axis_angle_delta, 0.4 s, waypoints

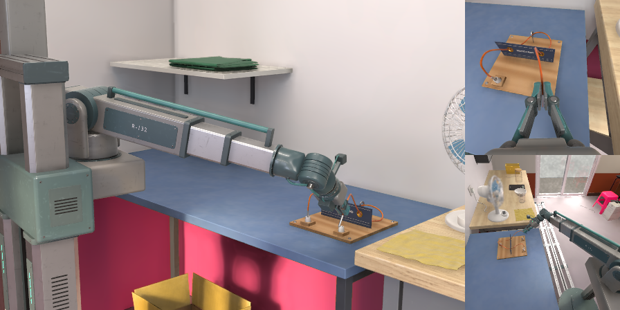R 567 -463 94, 73 29 -62, 38 -93 0, 3. Base. Camera -646 -1676 622, 56 80 -22, 82 -57 0

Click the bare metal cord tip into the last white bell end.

position: 2.6 2.5 -0.3; rotation: 0.34 -0.91 -0.25 17.0; gripper: 0.0
base: 0.0 0.0 0.0
